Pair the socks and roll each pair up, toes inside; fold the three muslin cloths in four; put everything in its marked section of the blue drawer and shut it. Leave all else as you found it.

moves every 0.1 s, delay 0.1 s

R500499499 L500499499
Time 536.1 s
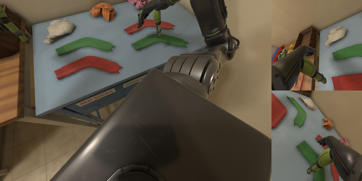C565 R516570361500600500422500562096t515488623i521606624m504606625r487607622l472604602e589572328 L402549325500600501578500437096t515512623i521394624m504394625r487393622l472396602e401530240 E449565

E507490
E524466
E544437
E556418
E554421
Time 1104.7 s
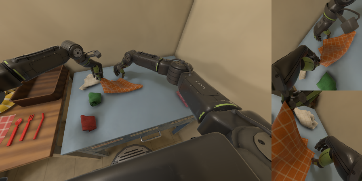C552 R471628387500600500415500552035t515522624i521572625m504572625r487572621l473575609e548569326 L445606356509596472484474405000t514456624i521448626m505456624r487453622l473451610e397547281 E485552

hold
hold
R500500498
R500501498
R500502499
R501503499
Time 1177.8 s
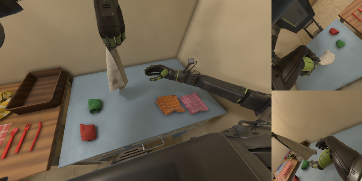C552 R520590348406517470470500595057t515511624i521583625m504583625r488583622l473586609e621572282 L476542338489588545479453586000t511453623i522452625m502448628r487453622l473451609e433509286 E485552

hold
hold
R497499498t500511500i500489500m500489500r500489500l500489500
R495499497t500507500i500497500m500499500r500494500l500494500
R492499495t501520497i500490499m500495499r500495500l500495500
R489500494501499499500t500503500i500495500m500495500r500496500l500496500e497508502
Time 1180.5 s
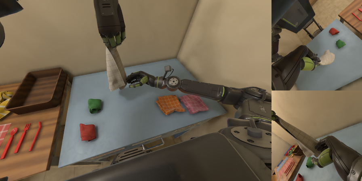C552 R493594336408521467466499594033t515523624i521571626m504571626r488572622l473574609e612577295 L476542338489588545479453586000t511453623i522452625m502448628r487453622l473451609e434509286 E485552

R487501495
R488501496500501499500
R490501496
R492501496
R494501496
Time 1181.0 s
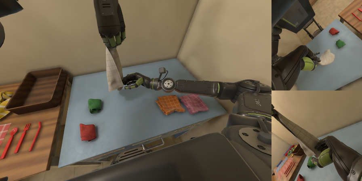C552 R487595335408521468467500594033t515523624i521571626m504571626r488572622l473574609e609573301 L476542338489588545479453586000t511453623i522452625m502448628r487453622l473451609e434509286 E485552

R496500497
hold
hold
hold
hold
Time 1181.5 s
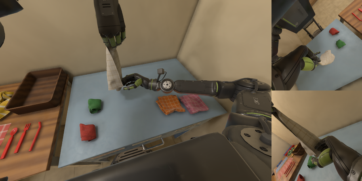C552 R486596334408521468467500594033t515523624i521571626m504571626r488572622l473574609e608572302 L476542338489588545479453586000t511453623i522452625m502448628r487453622l473451609e434509286 E485552

hold
hold
hold
hold
hold
hold
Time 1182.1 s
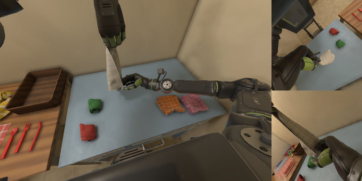C552 R486596334408521468467500594033t515523624i521571626m504571626r488572622l473574609e608572302 L476542338489588545479453586000t511453623i522452625m502448628r487453622l473451609e434509286 E485552

hold
hold
hold
Rt500503500i500497500m500497500r500498500l500498500
R498498498t500505500i500494500m500494500r500495500l500495500
R497498498t500505500r500495500l500495500
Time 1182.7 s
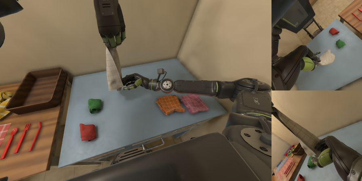C552 R486596334408521468467500594030t515524624i521569626m504570626r488571622l473573609e608572302 L476542338489588545479453586000t511453623i522452625m502448628r487453622l473451609e434509286 E485552

R497498498t500504500i500494500m500494500r500495500l500495500
R497499498t500504500r500495500l500495500
hold
Rt500507498i500495498m500497498r500492500l500492500
Rt500501500i500499500m500499500r500499500l500499500
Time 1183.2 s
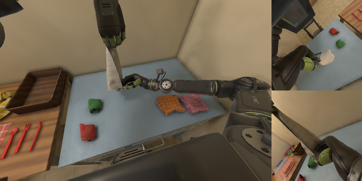C552 R485596334408521468467500594015t515532624i521561625m504562625r488562622l472563609e607571303 L476542338489588545479453586000t511453623i522452625m502448628r487453622l473451609e434509286 E485552

Rt500506498i500496499m500497499r500494500l500495500
R499499498t501512496i500493498m500496499
Rt501514495i500492497m501495498r500495500l500496500
Rt501506498i500496499m500498499l500497500
Rt500500501i500499500
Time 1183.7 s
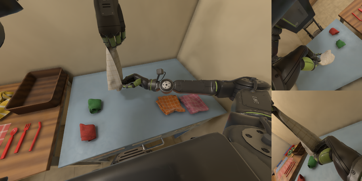C552 R485596334408521468467500594000t516541621i521556624m504557623r488556622l472558609e607571303 L476542338489588545479453586000t511453623i522452625m502448628r487453622l473451609e434509286 E485552

Rt500497502i500500501m500501501r500499500
Rt500496502i500501501r500499500l500499500
Rm500500501r500498500l500498500
Rt500497501r500498500
Rl500498500
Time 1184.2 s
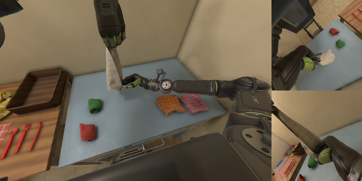C552 R485596334408521468467500594005t516537623i521556625m504558625r488554622l472556609e607571303 L476542338489588545479453586000t511453623i522452625m502448628r487453622l473451609e434509286 E485552

Rr500499500
Rt499498500
Rt499495501i500506501m500505501r500509500l500508500
Rr500508500l500508500
Rr500508500l500508500
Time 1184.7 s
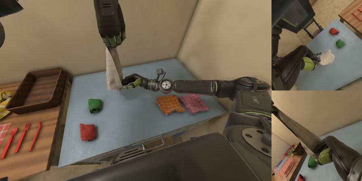C552 R485596334408521468467500594014t515532624i521561626m504561625r488559622l472560609e607571303 L476542338489588545479453586000t511453623i522452625m502448628r487453622l473451609e434509286 E485552

Rm500501500l500505500
hold
Rl500501500
hold
hold
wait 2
